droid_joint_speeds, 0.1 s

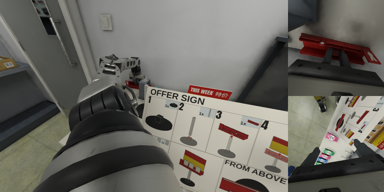R joints 137 6 -106 71 -43 97 -118, 403 10 355, 0 0 -100, 0 100 0, 110. L joints 21 88 -38 40 102 -66 -1, 268 782 24, 14 16 -98, -76 65 0, 22. Torso joints 345. Base. Head 71 36. Camera 69 83 434, 27 77 -58, 94 -33 0

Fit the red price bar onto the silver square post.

[0.01, 0.02, 0.00, 0.03, 0.00, -0.01, 0.01, 0.00, 0.08, 0.31, 0.08, 0.24, 0.00, -0.27, 0.12, 0.99, -0.001, 0.000, 0.000, 0.00, 0.00, 0.00]
